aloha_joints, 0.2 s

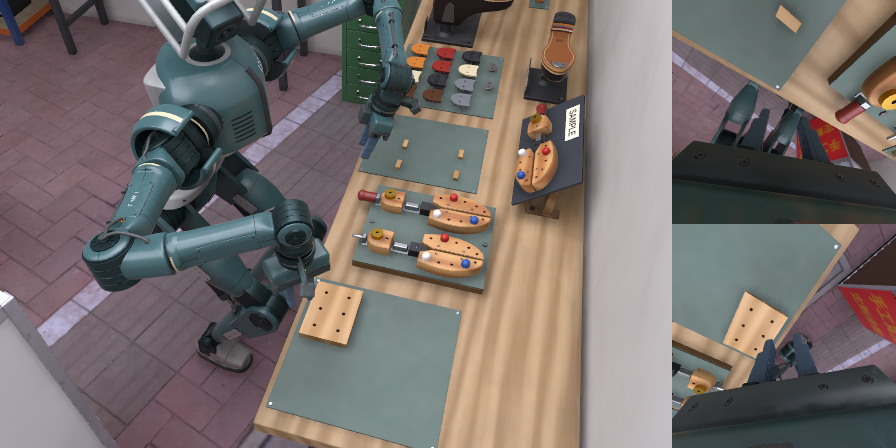R joints 121 78 -108 108 -80 99 -108, 393 -396 130, 0 0 -100, -67 -74 0, 26. L joints 109 37 -107 108 122 -80 89, 365 102 88, -29 -13 -95, 40 -92 1, 40. Torso joints 259. Base. Camera 681 -991 1058, -23 63 -74, 94 33 -1
[1.905, 0.638, -1.862, 1.892, 2.123, -1.400, 1.550, 0.36, 2.105, 1.354, -1.891, 1.883, -1.400, 1.728, -1.885, 0.23, 0.259, 0.000, 0.000, 0.000]

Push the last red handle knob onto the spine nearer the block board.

[1.881, 0.861, -1.892, 1.852, 2.249, -1.461, 1.495, 0.36, 2.106, 1.353, -1.891, 1.883, -1.400, 1.729, -1.884, 0.23, 0.258, 0.000, 0.000, 0.000]
